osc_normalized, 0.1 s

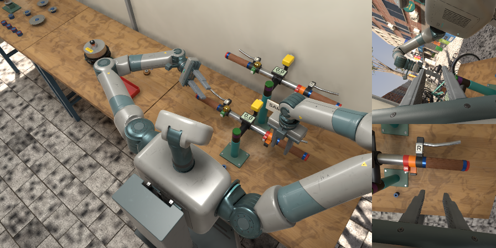R 405 -172 261, 0 -1 -100, -6 -100 1, 44. L 411 200 337, -39 -92 2, -48 18 -86, 40. Base. Camera -214 -328 1279, 39 42 -82, 64 -77 -9

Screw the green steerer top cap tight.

[-0.002, -0.007, 0.003, 0.000, 0.000, 0.000, 0.31, 0.000, 0.000, 0.000, 0.000, 0.000, 0.000, 0.37, 0.000, 0.000, 0.000]
